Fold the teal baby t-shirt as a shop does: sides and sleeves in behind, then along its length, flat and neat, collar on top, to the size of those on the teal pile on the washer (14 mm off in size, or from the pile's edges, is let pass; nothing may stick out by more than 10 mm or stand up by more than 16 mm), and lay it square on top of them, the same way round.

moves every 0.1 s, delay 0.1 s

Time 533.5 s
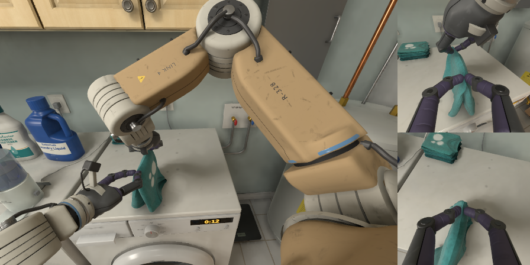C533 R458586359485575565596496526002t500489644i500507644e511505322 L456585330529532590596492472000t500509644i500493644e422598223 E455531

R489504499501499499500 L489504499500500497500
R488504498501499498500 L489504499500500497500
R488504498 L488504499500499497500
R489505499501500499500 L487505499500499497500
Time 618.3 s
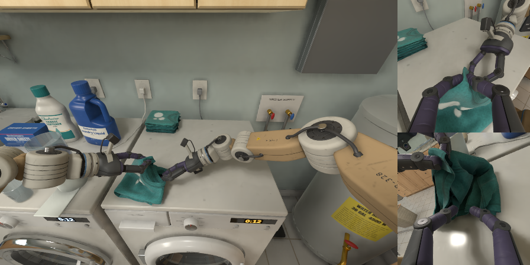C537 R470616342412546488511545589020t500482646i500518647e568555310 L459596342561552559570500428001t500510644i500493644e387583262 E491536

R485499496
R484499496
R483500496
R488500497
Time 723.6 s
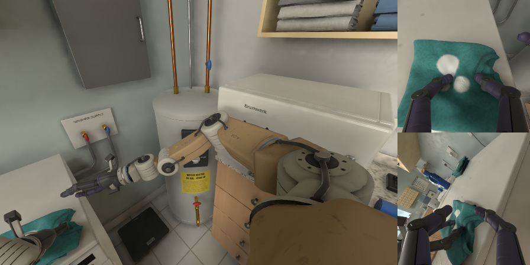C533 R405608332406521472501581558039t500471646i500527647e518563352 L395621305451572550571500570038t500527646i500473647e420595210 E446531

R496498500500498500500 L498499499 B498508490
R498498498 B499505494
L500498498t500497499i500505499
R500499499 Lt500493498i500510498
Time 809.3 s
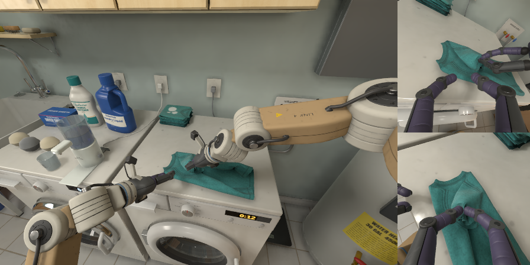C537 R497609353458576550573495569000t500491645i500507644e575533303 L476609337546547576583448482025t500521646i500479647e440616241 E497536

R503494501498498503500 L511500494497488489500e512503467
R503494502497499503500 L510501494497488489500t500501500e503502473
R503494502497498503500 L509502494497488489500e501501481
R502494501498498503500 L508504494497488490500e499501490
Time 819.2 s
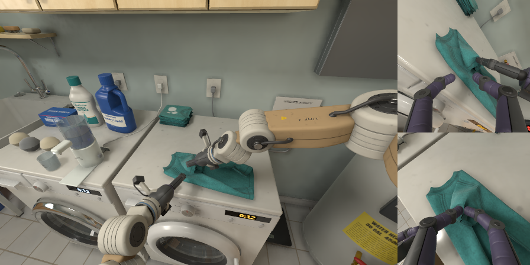C537 R499612353459575552587515547000t500491645i500507645e577538303 L484612333533544584564424515030t500524646i500477647e442617230 E497536

R506509498499506501500
R508512498
R506508498500501500500t500508496i500488494
R502502497t500498500i500500499
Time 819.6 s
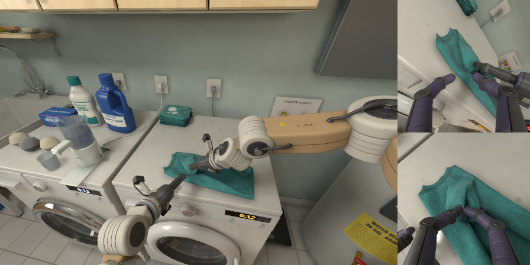C537 R501616353461575553589516542000t500491645i500507645e578541303 L484612333533544584564424515030t500524646i500477647e442617230 E497536

R500500498t500491501i500509501
Rt500490502i500511502
Rt500491501i500511502
hold
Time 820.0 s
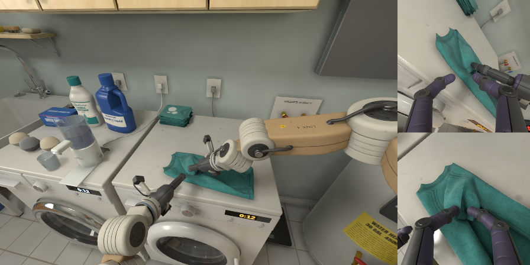C537 R501616353461575553589516542019t500482646i500517646e578541304 L484612333533544584564424515030t500524646i500477647e442617230 E497536

Rt500498500
Rt500499500i500502500
hold
R500497498
R500493498
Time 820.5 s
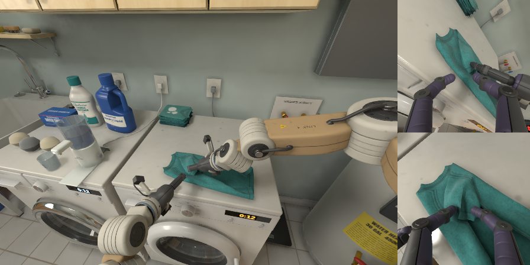C537 R502616353461575553589516542025t500479646i500520646e578541303 L484612333533544584564424515030t500524646i500477647e442617230 E497536

R501488499500499500500
R508482500501494499500
R516477500502488497500
R526478500503485497500e532483492
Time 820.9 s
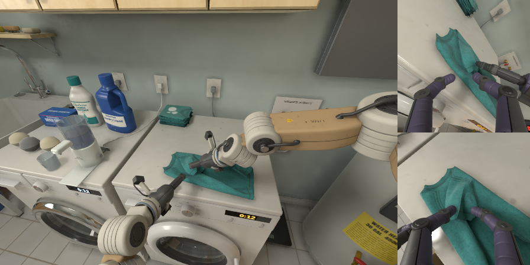C537 R505610353458575551586514550025t500479646i500521646e584536302 L484612333533543584564424515030t500524646i500477647e442617230 E497536

R532482499503483497500
R535487499503482497500
R532493498503483497500
R520497499502490498500
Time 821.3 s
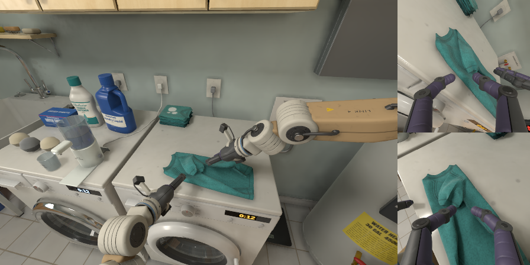C537 R516605352451575544574508567025t500479646i500521646e595533299 L484612333533544584564424515030t500524646i500477647e441617230 E497536

R507498499
R499498499500499500500
hold
hold
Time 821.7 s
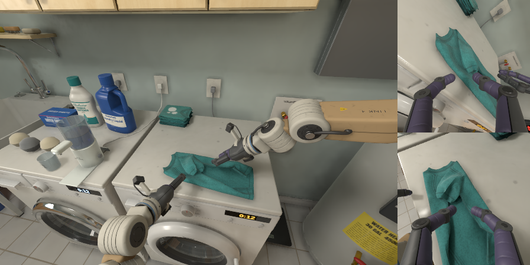C537 R520605352449575542569507572025t500479646i500521646e600533296 L484612333533544584564424515030t500524646i500477647e442617230 E497536

R497499497500503499500t500499500 L496497500502505504500t500499500i500501500
R495499496500506499500 L491495501505510508500
R492499496500508499500 L488495501506512510500
R492499496500508498500i500501500 L489495501506513510500e462500515
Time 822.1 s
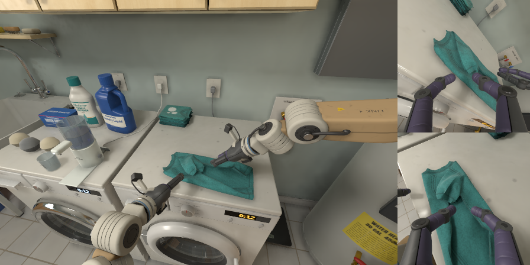C537 R518605351453576545574506567026t500478646i500521646e598532297 L482611334537542582572430503028t500523646i500478647e433618232 E497536

R492499496500507498500 L490495501506513510500
R492499496500507498500 L490497501506514510500
R492500497500507499500 L490497501505513510500
R492500497500507499500 L490497502505513510500
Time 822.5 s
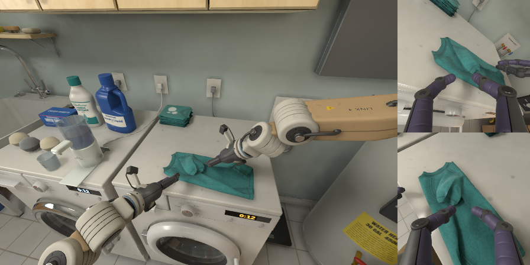C537 R515605350459577549580505559027t500478646i500521647e593530299 L478609335546541579580442484028t500523646i500478647e419616239 E497536

R492501497500507499500 L490497503505514510500
R491501497500508498500 L490497503505514510500
R491501497500508498500 L490496503505513510500
R490501497500507499500t500499500i500501500 L491496503506513510500
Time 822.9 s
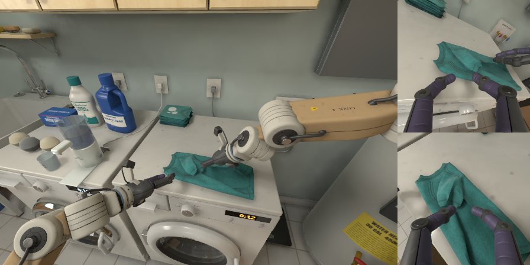C537 R512606350465578553586503551027t500478646i500522647e587530300 L474609336553542574583454467028t500523646i500478647e410612246 E497536

R491501498500507499500 L491496503506514509500
R491502498500507499500 L491496504506515508500
R491502498501507498500 L491497505506515507500
R490503497500507498500t500499500 L493496506506515506500
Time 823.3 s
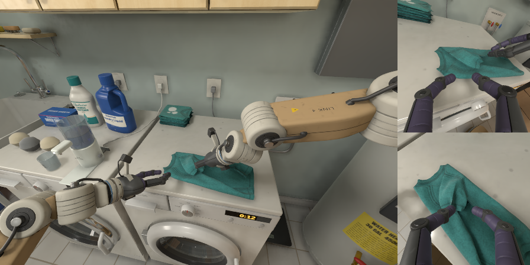C537 R509607350472578556591502542028t500477646i500522647e579530302 L471608338561543566579468448028t500523646i500478647e401606253 E497536

R490502498500507499500 L493496506506515506500
R490503499500508499500 L493496507506515507500
R490503499500508499500 L494496508506515507500
R490504498500507499500 L495495508506514506500
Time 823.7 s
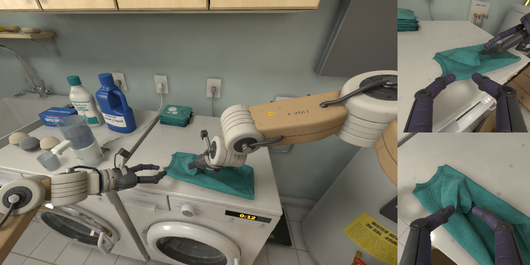C537 R504609349481579558595500531029t500476646i500522647e566531302 L468607341571544555566482427028t500523646i500478647e395599260 E497536

R489507499501507499500 L494496509506514506500
R488511499501507500500 L494496509506515507500
R492514499500505500500 L495496509506515507500
R497514499500503500500 L496496509506513507500
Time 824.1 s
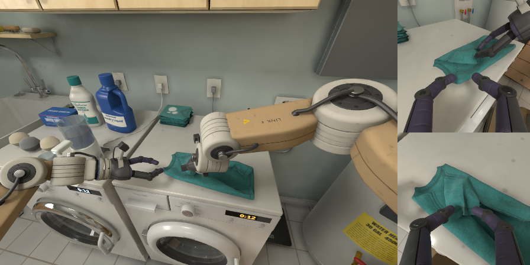C537 R500614350487579560597500522029t500476646i500522647e557535302 L465606345578546543550495414028t500523646i500478647e393591268 E497536

R501509499 L498497505504508504500
L500497501
hold
hold
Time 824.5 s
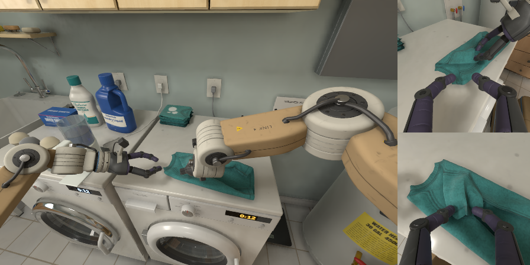C537 R499617349487579560598499521029t500476646i500522647e556536302 L465605346579547539544500410028t500523646i500478647e393588271 E497536

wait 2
R502499500
L502499499
hold
R502498499
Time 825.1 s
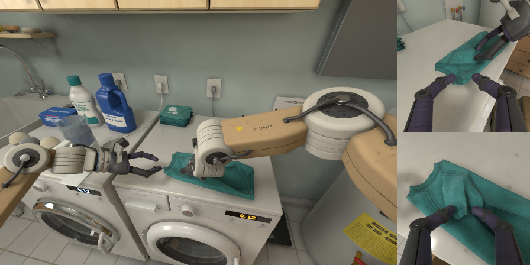C537 R500617350487579560598499521029t500476646i500522647e556536302 L465605347579547539544500410028t500523646i500478647e393588271 E497536

hold
hold
R500501498501499500500
R500503497501498500500t500499500i500501500
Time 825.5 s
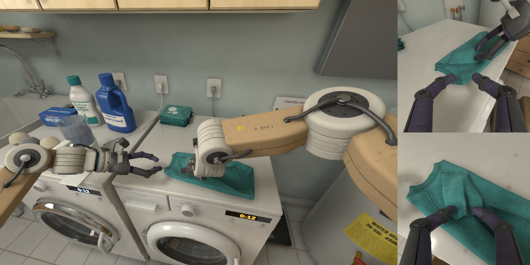C537 R500617350487579560598499521029t500476646i500522647e556536302 L465605347579547539544500410028t500523646i500478647e393588271 E497536

R500504497501498500500
R500504498t500498500i500503500
R499503498
R499502498t500496500i500504500
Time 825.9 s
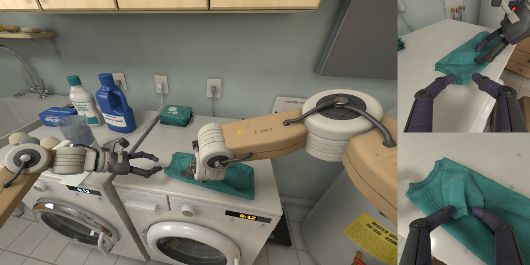C537 R499619349486578561597499523033t500475646i500524647e556538302 L465605347579547539544500410028t500523646i500478647e393588271 E497536

R499501498500501500500t500497500
R499500498t500495500i500505500
R499499497500502500500t500497500
R499498497t500495500i500505500
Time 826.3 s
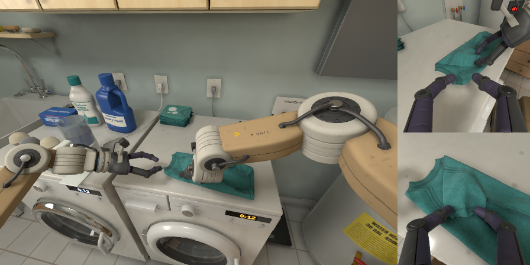C537 R498620349487578561597499523040t500471646i500528647e555538302 L465605347579547539544500410028t500523646i500478647e393588271 E497536

R499498497500502500500
R499499497
hold
hold
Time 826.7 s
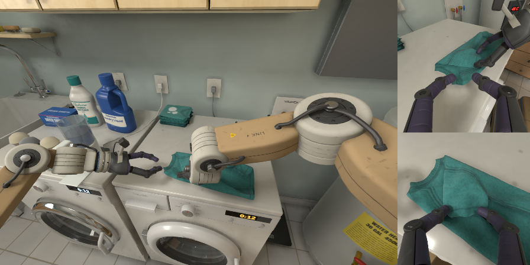C537 R498620348488578561598499520049t500467646i500532647e553539301 L465605347579547539544500410028t500523646i500478647e393588271 E497536

hold
R502490499500499501500t500499500i500501500 Lt500499500i500501500
R503482498500498501500t500501500i500501500
R507481498500495500500t500501500i500499500
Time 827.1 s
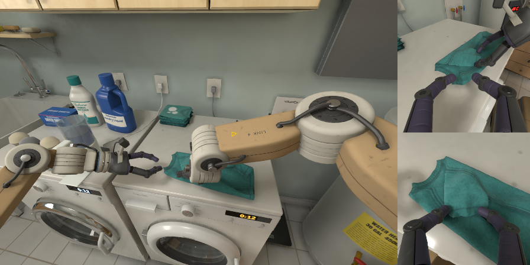C537 R498617348487578561598500521050t500466646i500533647e555537301 L465605347579547539544500410027t500522646i500478647e393588271 E497536

R511483497500493500500
R516486497500492501500t500504499i500493499
R518488496500492501500t500501500i500499500 L502498499500501501500
R518490496499492501500t500505500i500493499 L506499501500502501500
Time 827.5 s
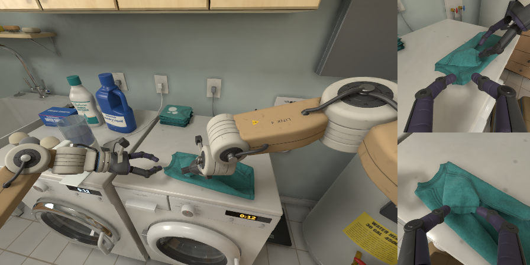C537 R503611347480578559595500532043t500469645i500529646e565532302 L465605347579548538544500410026t500522646i500479647e393588272 E497536

R518492497499492500500t500500501i500499500 L510499502501504501500
R517494497500492500500t500503499i500494499 L512499503501505501500
R516495497500491501500t500500501i500502500e528496498 L513499503501505501500
R516495497500492501500t500500501i500502501 L512499503501505501500
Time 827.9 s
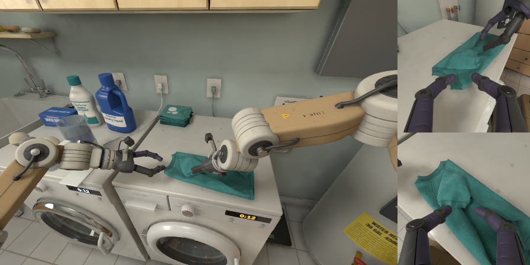C537 R509609346474578557591500541037t500472646i500526646e574530302 L468605348581548535539501408026t500522646i500479647e395586275 E497536

R517495497500492501500t500500501i500502501 L513500503501505501500
R516496497500492501500t500501500 L512500503501505501500
R515495497500491501500t500503499i500498500 L513499503501505501500
R515495496500492501500t500501499i500499500 L513499503501505502500
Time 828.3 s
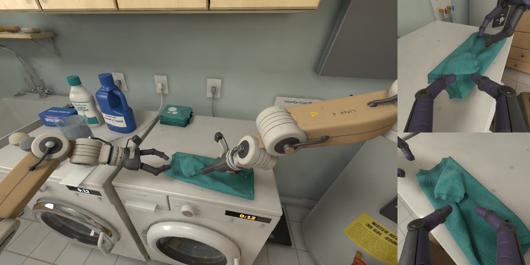C537 R515607345466578553585501553039t500472646i500528647e589529300 L474606350583549528531503405026t500522646i500479647e400583280 E497536

R516495497500492501500t500502500i500499500 L513499503501505502500
R516496497500492501500t500501500i500499500 L512499503501505501500e508486513
R515497497500492501500 L512499503501505501500e508486511
R515497497500491501500i500499500 L511500503501505501500e510486512
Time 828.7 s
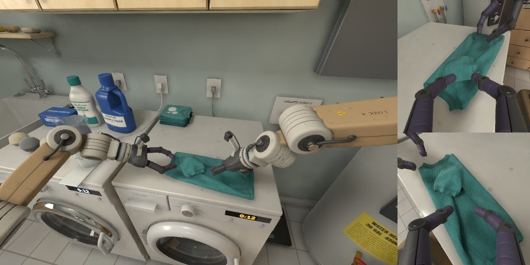C537 R521606344459577549578502563036t500474646i500526647e599530296 L479606351584550523524505403026t500522646i500479647e403578285 E497536

R515497497500491501500i500499500 L512500503501505501500
R515497497500492501500t500504499i500494499 L512499503501505501500
R515497497500492501500t500501500i500499500 L512499502501505501500
R515497497501492501500t500505499i500493498 L512499502501504501500
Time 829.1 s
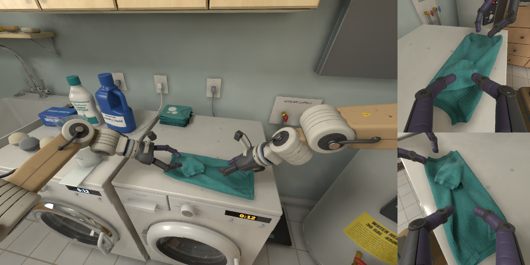C537 R527605343452576543570503572030t500476645i500523646e608531291 L484607353585551517516506401026t500522646i500479647e409573290 E497536

R515497497501492501500t500499500i500501500 L512499502501504501500
R515498497500492501500t500502499i500496499 L512500502501505502500
R515498497500492501500t500499501i500501501 L512500502501505502500
R515498497500492501500t500503499i500495499 L513500502500505501500
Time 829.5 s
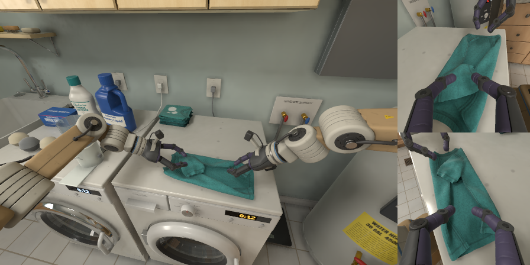C537 R533605342446575538561503579027t500477645i500521646e615533287 L489607355585552512509507401026t500522646i500479647e417566294 E497536

R514498497500492501500t500499501i500501501 L511499502501504501500
R509498498t500500501 L505497501
R502499498500498500500 L501498499501501501500
R498499499 L499498497
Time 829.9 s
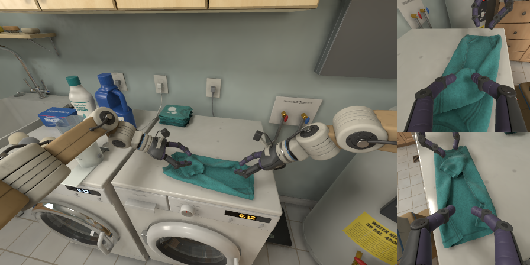C537 R537605341443575534555504583027t500477646i500521646e619534284 L492608356585553508505508400026t500522646i500479647e425559297 E497536

hold
R500498499t500506500i500495500
R502499501500502500500 L503499494499498500500
R504499503500504500500t500506500i500495500 L506499494498497500500
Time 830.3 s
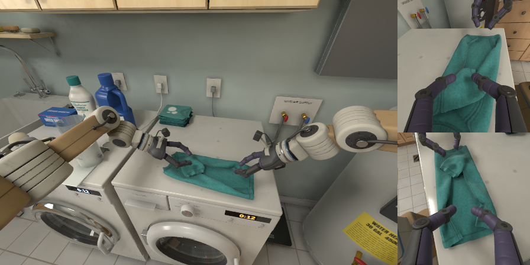C537 R537605341443575534555504583022t500481646i500519647e619534284 L492608356584553508505508400026t500522646i500479647e426558297 E497536

R504500504500505500500t500506500i500495500 L507500495498496500500
R505501504500505500500t500506500i500495500 L507501495499496500500
R505502503500505499500t500506500i500495500 L507502495499495501500
R504502503500505499500t500506500i500495500 L506503495499496501500
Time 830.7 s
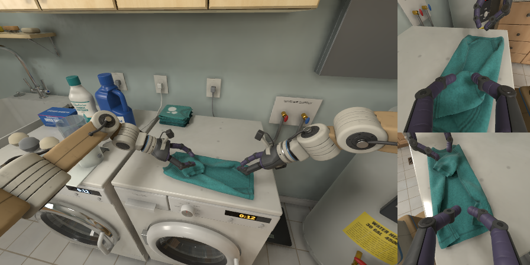C537 R540606343445575538561504579008t500488646i500513647e619534284 L495609355584554512510506401026t500522646i500479647e423565295 E497536

R504503503501505500500t500506500i500495500 L505504496498496500500
R504504503500505500500i500495500 L505504496498496500500
R504504503500505500500i500495500 L505504496498496500500
R503505502500505500500t500503498i500496498 L505504496499496500500
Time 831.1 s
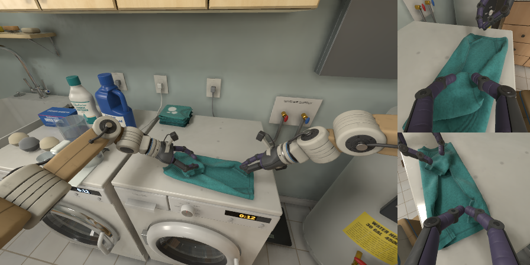C537 R542607345449575541566504575000t500494647i500509647e619535284 L498611354582555515516503401026t500522646i500479647e421570294 E497536

R504505502500505499500t500508496i500489495 L504506497499496500500
R503505502500505499500t500505498i500494497 L503506497498495500500e499506497
R503505502501505500500 L503506497498495500500e499505498
R503506502501504500500 L502506497499496501500
